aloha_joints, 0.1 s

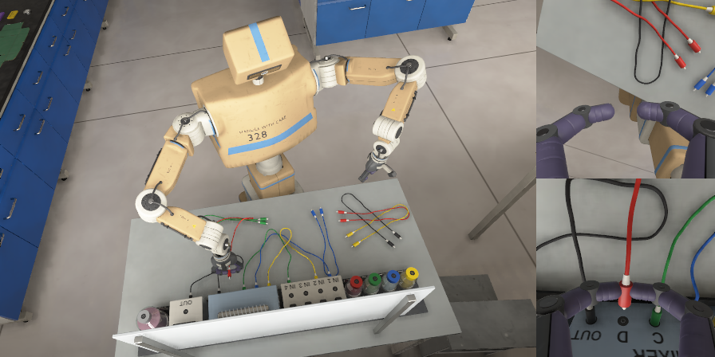R joints 84 49 -108 97 -65 -14 65, 398 -365 65, 12 -5 -99, 32 95 -1, 6, tips 0 -11 128, 0 11 129. L joints 113 39 -126 111 -65 16 -98, 337 294 172, -13 -3 -99, 24 -97 0, 21, tips 0 19 130, 0 -19 131. Torso joints 568. Base. Camera 879 -312 1312, -53 18 -83, 44 89 -9
[1.972, 0.685, -2.205, 1.938, -1.132, 0.281, -1.714, 0.17, 0.000, 0.019, 0.130, 0.000, -0.019, 0.131, 1.459, 0.858, -1.877, 1.686, -1.133, -0.245, 1.135, 0.05, 0.000, -0.011, 0.128, 0.000, 0.011, 0.129, 0.568, 0.000, 0.000, 0.000]

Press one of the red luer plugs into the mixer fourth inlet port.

[1.973, 0.687, -2.204, 1.940, -1.132, 0.281, -1.713, 0.17, 0.000, 0.020, 0.130, 0.000, -0.019, 0.131, 1.418, 0.795, -1.882, 1.486, -1.063, -0.199, 1.009, 0.00, 0.000, 0.006, 0.117, 0.000, -0.018, 0.105, 0.568, 0.000, 0.000, 0.000]
